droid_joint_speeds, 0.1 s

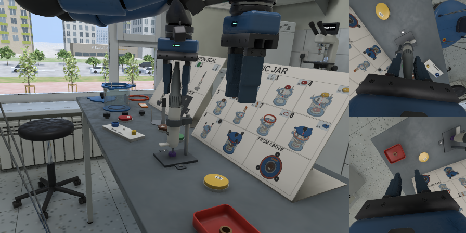R joints 11 34 76 0 -110 -11, 613 -321 232, 0 0 -100, 0 100 0, 36. L joints -32 37 63 0 -100 97, 562 -85 195, 0 0 -100, -91 42 0, 35. Torso joints 801. Base. Camera 402 -701 304, 24 93 -27, 97 -24 5

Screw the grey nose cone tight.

[0.00, 0.00, -0.01, 0.00, 0.00, 0.00, 0.61, 0.00, 0.01, -0.02, 0.00, -0.01, 0.02, 1.00, 0.000, 0.000, 0.000, 0.00]
